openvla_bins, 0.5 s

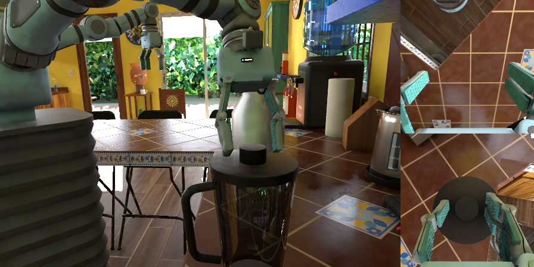R 77 12 431, 5 96 -28, -100 4 -4, 62. L -199 -269 1229, 4 97 23, -61 -16 77, 120. Camera 1289, -4 -97 -23

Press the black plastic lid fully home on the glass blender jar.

123 108 133 128 128 128 218 128 128 128 128 128 128 255
